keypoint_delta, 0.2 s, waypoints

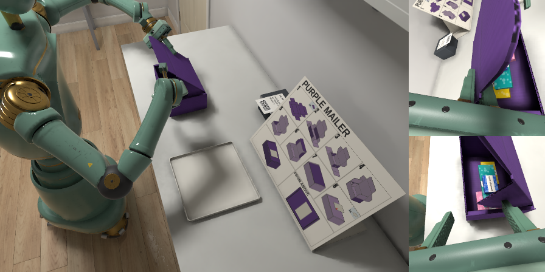R -117 711 743, -7 73 68, 89 -26 36, 85. L -127 674 947, 62 47 -63, -69 71 -15, 9. Base. Camera 828, 0 79 62, 100 0 0

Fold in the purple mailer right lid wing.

R506493476517496505486504493 L486518492517490508506492504 B500500500
